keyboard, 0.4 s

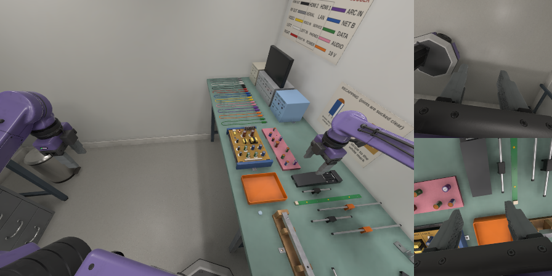R 434 515 358, 0 100 -1, 13 -1 -99, 70. L -455 429 323, 0 100 0, -10 0 100, 50. Base. Head 14 46. Camera 1521, 0 72 70, 100 0 0

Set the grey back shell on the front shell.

R> d51 f52 w2
